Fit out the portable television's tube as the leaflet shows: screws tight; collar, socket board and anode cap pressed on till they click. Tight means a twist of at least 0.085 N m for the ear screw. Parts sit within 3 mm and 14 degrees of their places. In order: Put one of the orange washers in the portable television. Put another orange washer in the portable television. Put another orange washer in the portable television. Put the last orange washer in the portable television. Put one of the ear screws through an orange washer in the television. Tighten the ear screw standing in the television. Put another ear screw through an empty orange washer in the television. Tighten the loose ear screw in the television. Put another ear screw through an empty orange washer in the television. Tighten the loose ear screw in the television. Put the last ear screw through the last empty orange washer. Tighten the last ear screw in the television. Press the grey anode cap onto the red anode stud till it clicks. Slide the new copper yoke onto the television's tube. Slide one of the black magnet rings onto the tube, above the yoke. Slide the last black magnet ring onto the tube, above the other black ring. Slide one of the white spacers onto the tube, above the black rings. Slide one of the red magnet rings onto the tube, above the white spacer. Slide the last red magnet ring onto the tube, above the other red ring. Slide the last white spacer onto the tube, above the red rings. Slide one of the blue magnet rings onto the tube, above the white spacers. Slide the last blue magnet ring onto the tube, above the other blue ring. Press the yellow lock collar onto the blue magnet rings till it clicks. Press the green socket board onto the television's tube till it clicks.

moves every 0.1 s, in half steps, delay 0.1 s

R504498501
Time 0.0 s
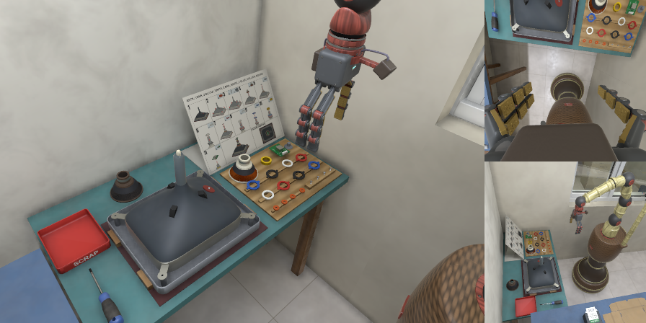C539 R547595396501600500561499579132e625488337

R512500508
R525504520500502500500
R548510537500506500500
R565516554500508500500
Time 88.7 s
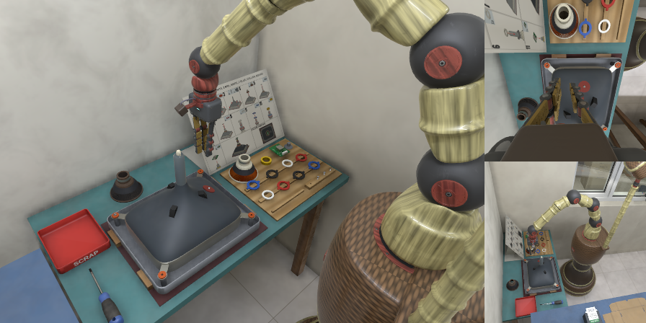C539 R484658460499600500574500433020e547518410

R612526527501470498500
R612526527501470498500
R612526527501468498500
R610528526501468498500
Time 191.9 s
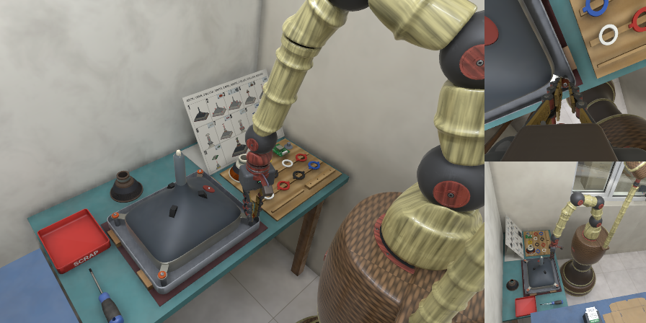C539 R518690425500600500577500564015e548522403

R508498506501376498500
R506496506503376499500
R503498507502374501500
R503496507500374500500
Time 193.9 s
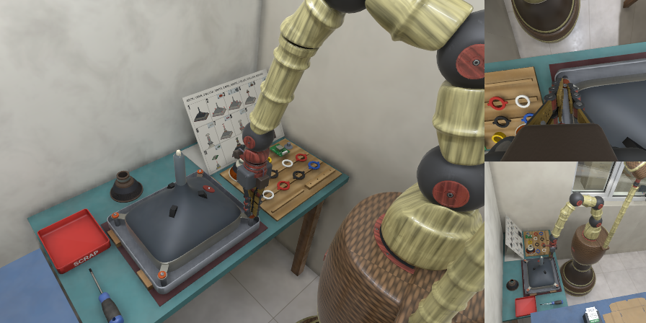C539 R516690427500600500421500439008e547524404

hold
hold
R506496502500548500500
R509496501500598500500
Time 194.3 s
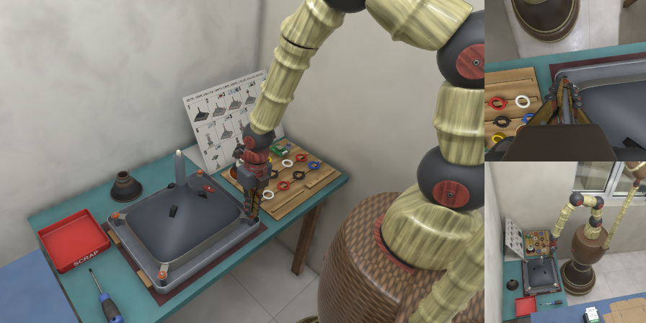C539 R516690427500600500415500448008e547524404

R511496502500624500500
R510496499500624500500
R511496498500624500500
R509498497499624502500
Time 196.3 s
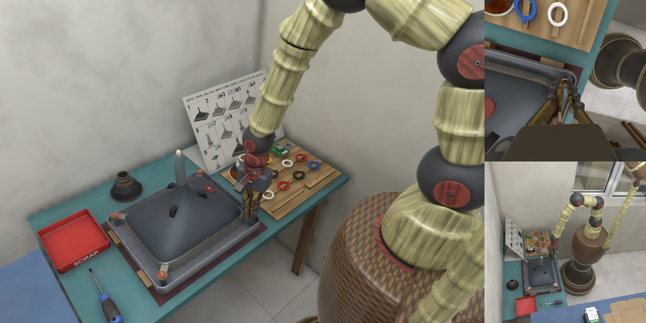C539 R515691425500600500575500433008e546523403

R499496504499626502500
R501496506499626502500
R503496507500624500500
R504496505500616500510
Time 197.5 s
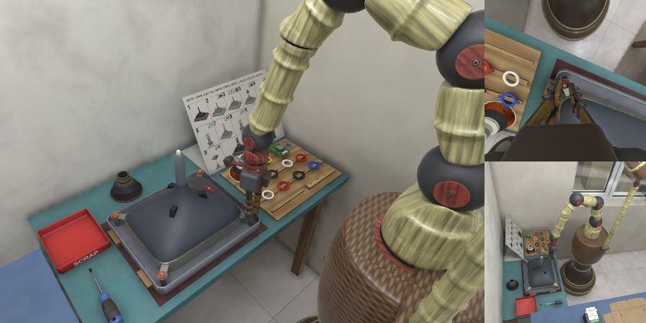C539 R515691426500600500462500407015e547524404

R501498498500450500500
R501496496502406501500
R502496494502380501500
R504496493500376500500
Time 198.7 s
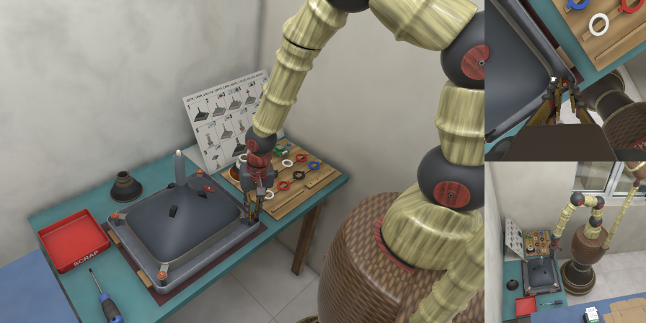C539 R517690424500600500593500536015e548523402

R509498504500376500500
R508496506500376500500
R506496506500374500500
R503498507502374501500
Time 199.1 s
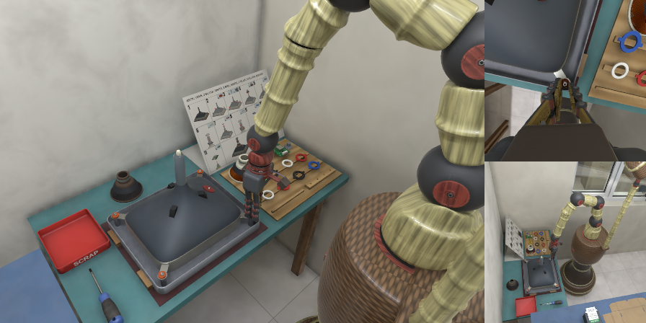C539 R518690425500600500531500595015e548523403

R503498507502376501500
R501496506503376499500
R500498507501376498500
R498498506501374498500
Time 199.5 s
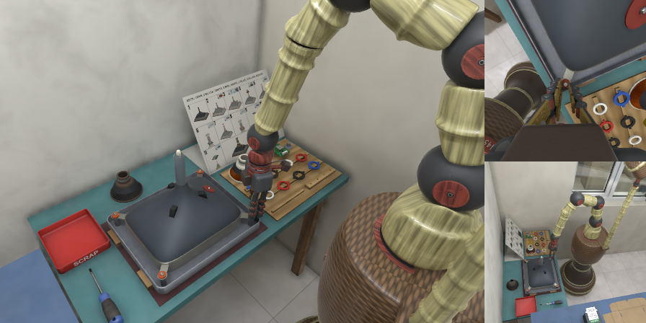C539 R518690427500600500447500585015e549523404

R497498505500374500500
R495496504502376501500
R496496502502376501500
R494498501500376500500
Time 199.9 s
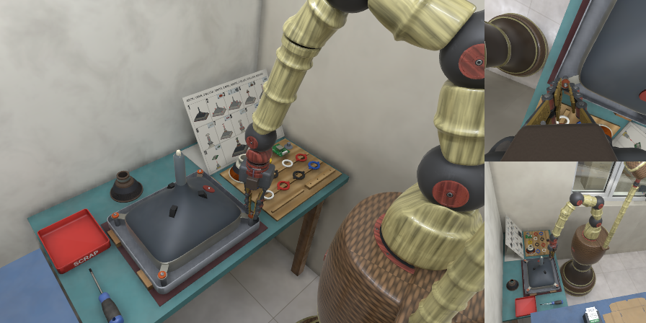C539 R517690427500600500400500501015e548523404

R496498499500374500500
R496498499500382500485
R498498499502424501500
hold
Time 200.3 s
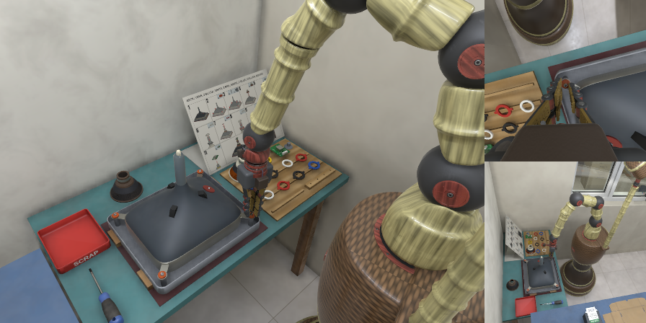C539 R516691427500600500420500440015e547524404

R503498499500496500500
R503498499
hold
hold
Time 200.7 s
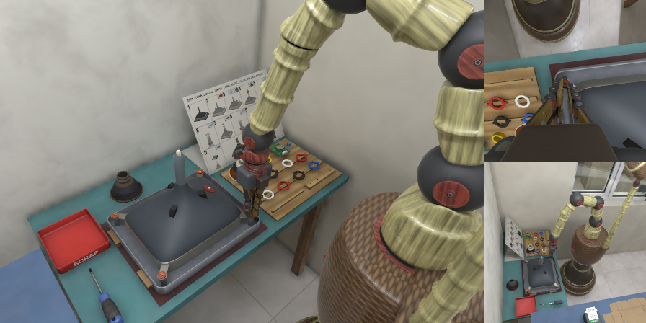C539 R516691427500600500421500439008e547524404

hold
hold
hold
R506498502500548500500
R509498501499598502500
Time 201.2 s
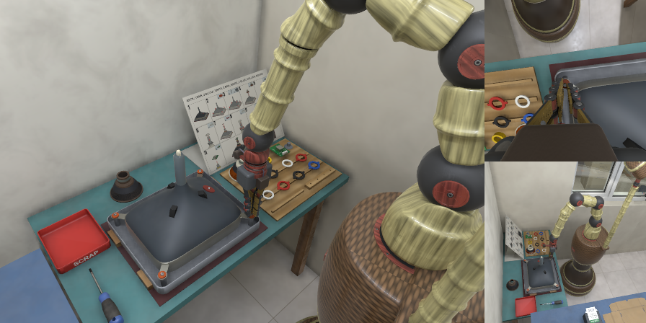C539 R516691427500600500420500440008e547524404

R511498502499624502500
R510498499500624500500
R511498498498624499500
R509498497498624499500
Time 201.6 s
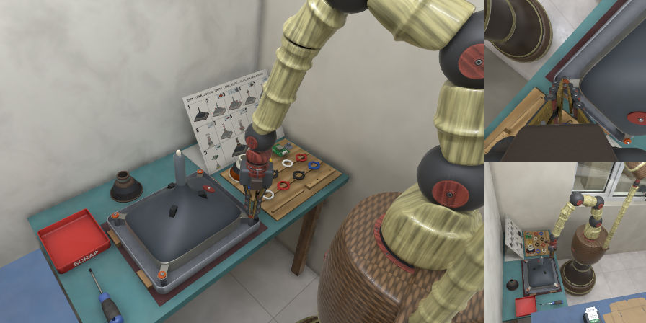C539 R517691428500600501402500522008e548524404

R511498495497626501500
R509498494500626500500
R507498493500626500500
R506498492498624499500
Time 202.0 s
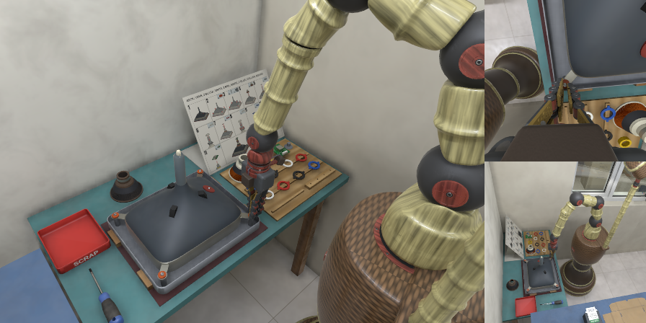C539 R518691427500600501466499594008e548523404

R503498492497624501500
R503498492499624502500
R500498493499624502500
R500498493499626502500
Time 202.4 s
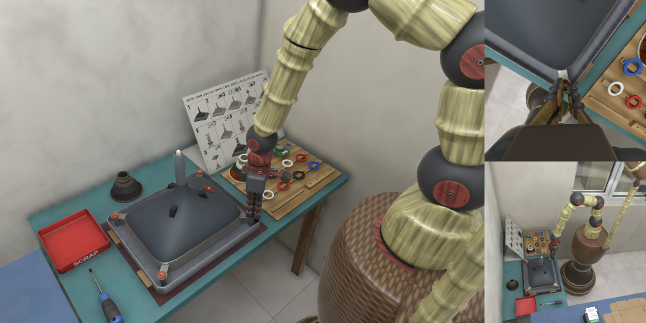C539 R518691425500600501540499591008e548523403

R499498494499626502500
R498498496499626502500
R497498498497624501500
R496498499497624501500
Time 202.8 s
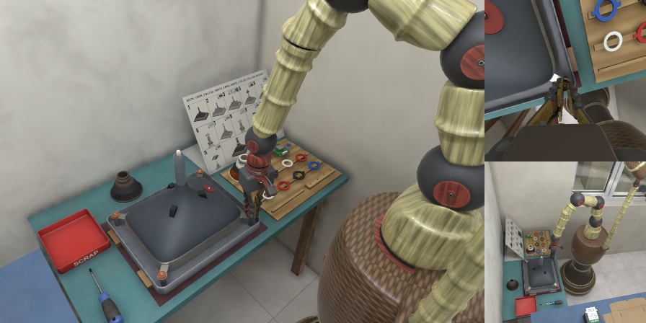C539 R517691424500600501597500526008e547523402

R497500501499626502500
R496500502501626503500
R498500503501626503500
R499500504499624502500
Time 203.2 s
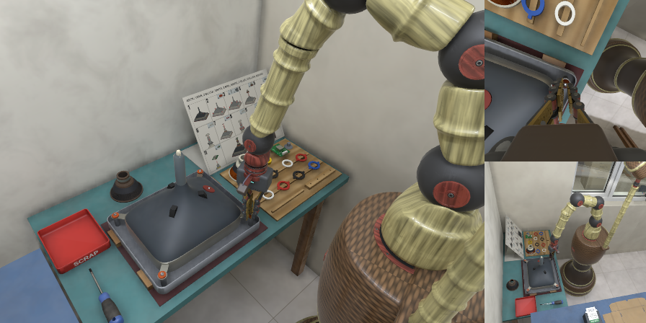C539 R516691425500600500581500442008e547524403

R499500504500624500500
R501500506500626500500
R503500507500626500500
R506500506499618502510
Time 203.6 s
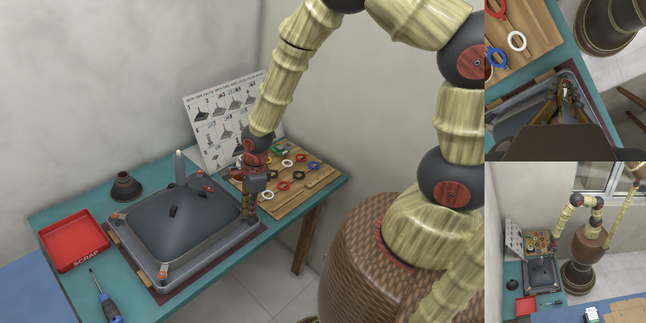C539 R515691426500600500506500400007e546524403

R505500503499576502507
R504500501500530500500
hold
hold
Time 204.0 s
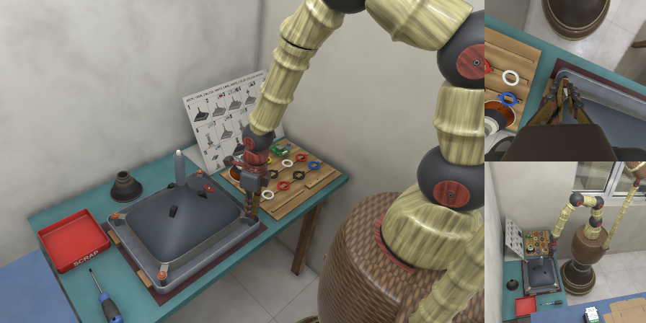C539 R515691427500600500462500407007e547524404

hold
hold
hold
hold
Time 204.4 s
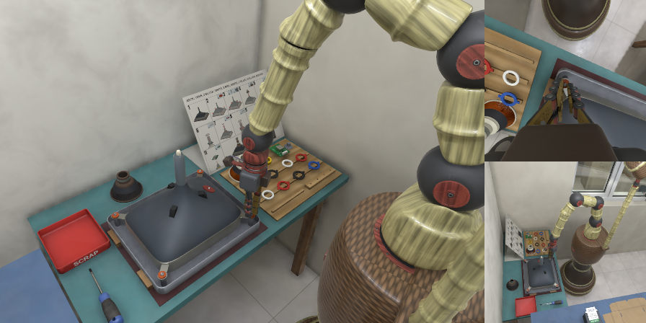C539 R515691427500600500462500407012e547524404

hold
R503500499500492500500
R501500498500450500500
R502498497500404500500
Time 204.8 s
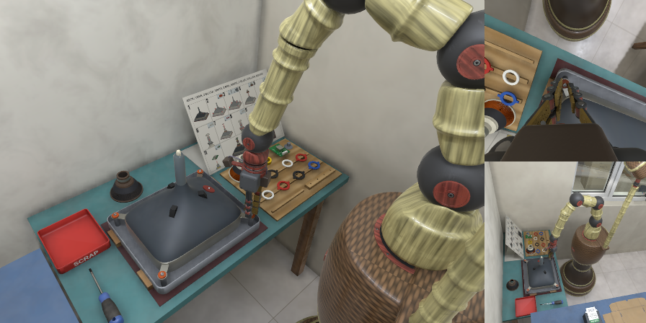C539 R515691426500600500474500403014e547524403

R503498495500380500500
R504500493500374500500
R504500493500374500500
R506500494500374500500
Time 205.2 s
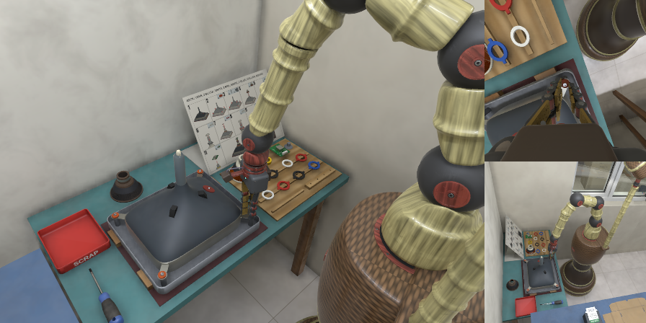C539 R515691425500600500557500418015e547524403

R508500496502374501500
R508500498502376501500
R509500501500376500500
R508500503500374500500
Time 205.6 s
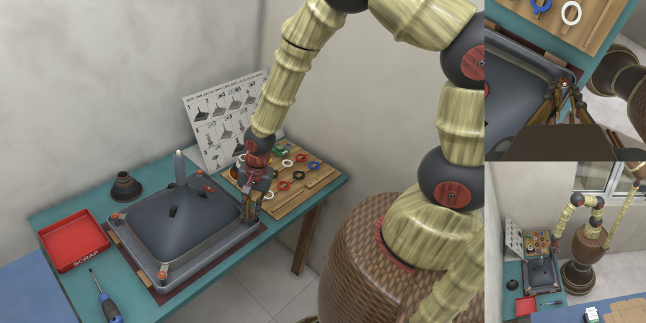C539 R517691424500600500600500492015e547523402

R509500504500374500500
R509500504502376501500
R507500504502376501500
R506500506501374498500
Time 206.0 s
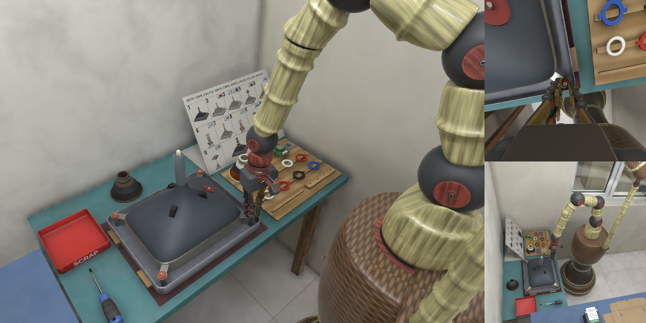C539 R518691425499600500569500572015e548523403

R504500508501374498500
R503500507500374500500
R504500505500376500500
R500500507503376499500
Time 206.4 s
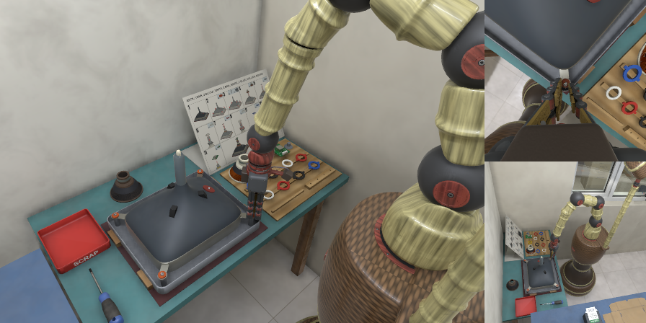C539 R518691426500600500477500597015e549523404

R497500508503374499500
R498500506501374498500
R499500504500376500500
R499500504500376500500
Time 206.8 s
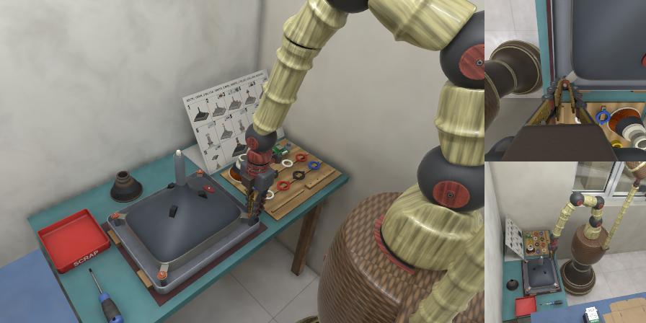C539 R517691427500600500415500553015e548524404

R496500502502374501500
R496500499502374501500
R494500498502376501500
R496502499501384498485
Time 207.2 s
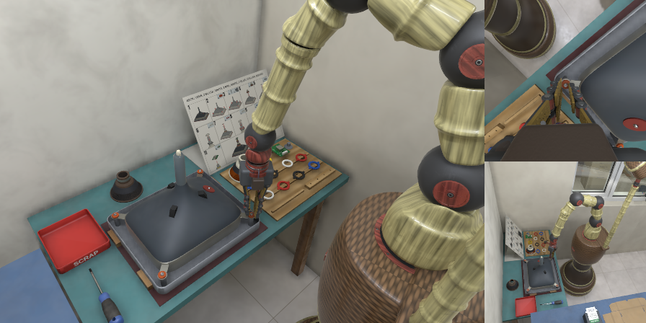C539 R516691427500600500405500468015e548524404

R497502501502424501500
R500502500500468500500
hold
R503502499500500500500
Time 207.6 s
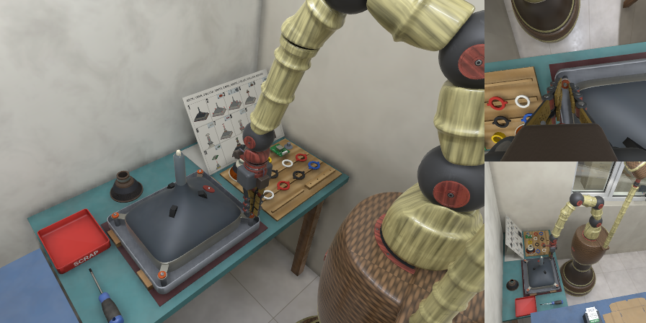C539 R516691427501600500422500438011e547524404

hold
hold
hold
hold
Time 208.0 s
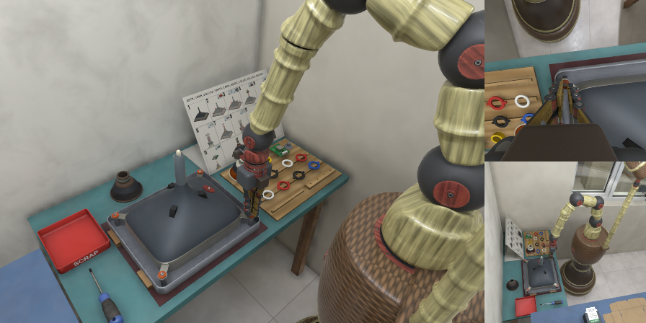C539 R516691427500600500421500438008e547524404

hold
R506500502500550500500
R509500501500598500500
R511500502500622500500
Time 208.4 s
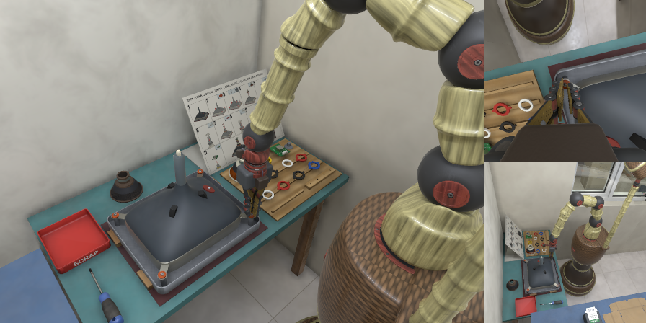C539 R516691428500600500406500466008e548524404

R510500499500624500500
R511500498500626500500
R509500497500626500500
R511500495499626502500
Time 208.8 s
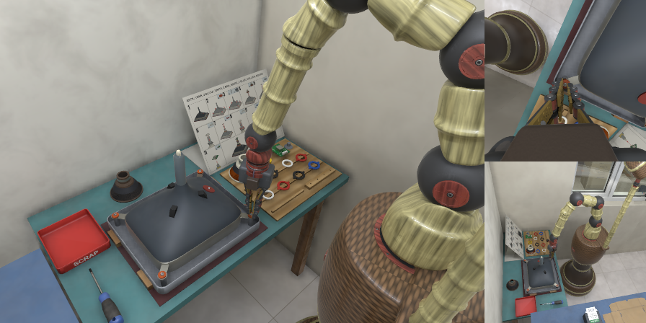C539 R517691427500600501419500559008e548524404

R509500494497624501500
R507500493497624501500
R506500492498624499500
R504500491498626499500
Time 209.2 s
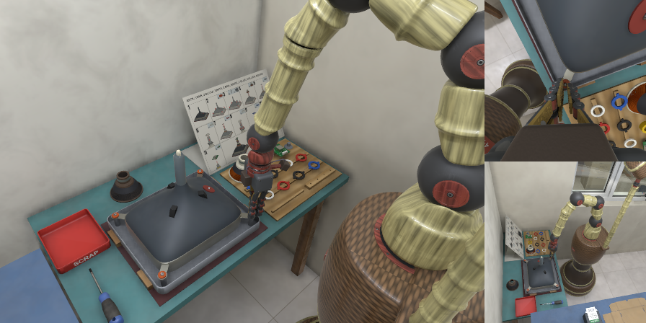C539 R518691426500600501482499598008e548523404

R503500492497626501500
R500500493499624502500
R500500493499624502500
R499500494499624502500
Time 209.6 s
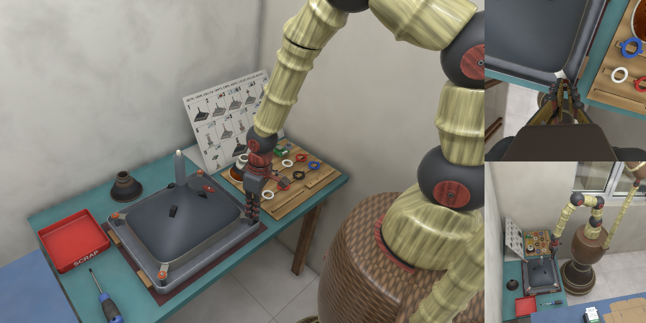C539 R518691425500600501564499577007e548523403

R498500496497626501500
R497500498497626501500
R497500498499624502500
R496500499499624502500
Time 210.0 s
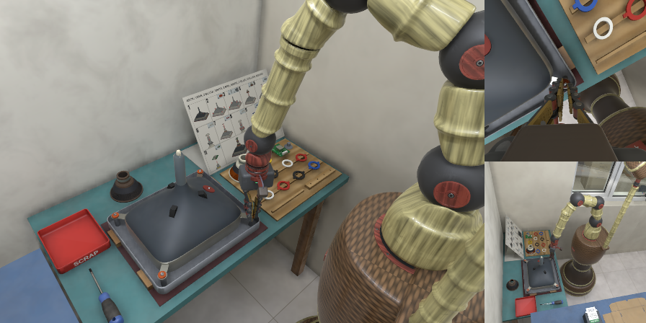C539 R517691424500600500600500501007e547523403

R496500502499624502500
R498500503499626502500
R498500503499626502500
R499500504499626502500
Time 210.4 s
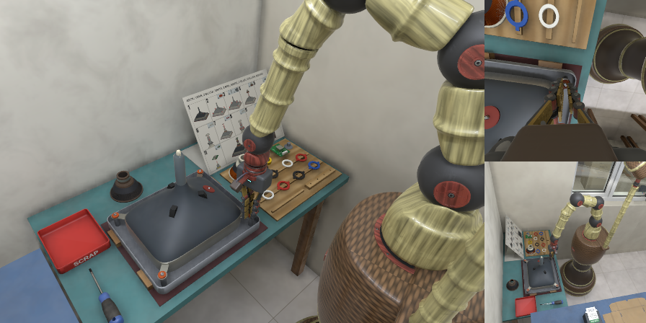C539 R515691425500600500556500417008e546524403

R501500506499624502500
R503500507500624500500
R503500507500618500510
R502500504500578500507
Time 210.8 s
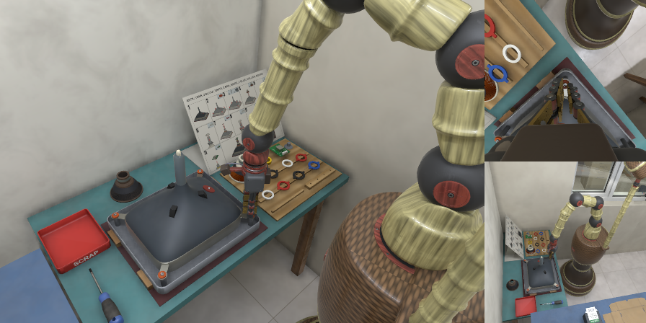C539 R515691426500600500486500401008e546524404

hold
hold
hold
hold
